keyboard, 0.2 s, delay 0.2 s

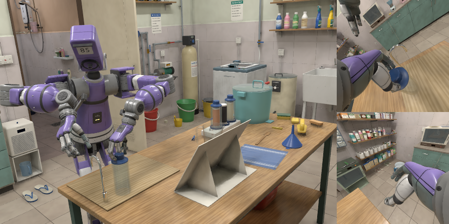R -337 422 1024, 54 82 -21, -36 0 -93, 63, tips 15 8 124, 24 86 125, 6 86 125, -10 40 66. L -247 547 1245, 0 100 0, 62 0 79, 52, tips 15 -14 124, 24 -80 125, 6 -81 125, -10 -40 66. Base. Camera 742, -2 28 96, 100 5 0

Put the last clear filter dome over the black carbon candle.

L> x15 thumb 0 -3 0 index 0 4 0 middle 0 4 0
